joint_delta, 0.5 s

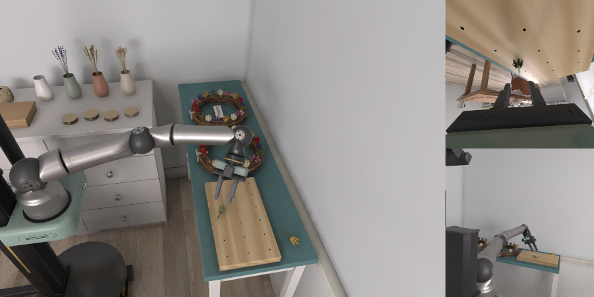R joints -17 84 -95 37 -135 -104 -87, 676 -143 103, -38 -60 -71, 85 -53 0, 38. Torso joints 440. Base. Camera 541 -793 928, 14 73 -67, 98 -17 2

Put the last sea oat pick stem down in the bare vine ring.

R485543498532530532513501 T498 B500500500
